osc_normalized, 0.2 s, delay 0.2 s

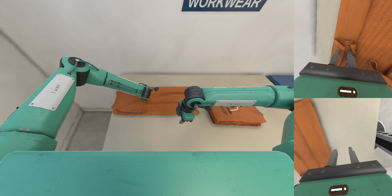R 384 -200 132, -1 0 -100, -100 -1 1, 37. L 674 29 33, 66 9 -74, -74 -11 -67, 28. Base. Head 0 53. Camera 130 -1 668, 60 0 -80, 0 -100 0

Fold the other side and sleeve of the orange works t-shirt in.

[0.000, 0.000, 0.000, 0.000, 0.000, 0.000, 0.33, 0.040, 0.003, 0.000, 0.000, 0.000, 0.000, 0.49, 0.000, 0.000, 0.000, 0.000, 0.000]
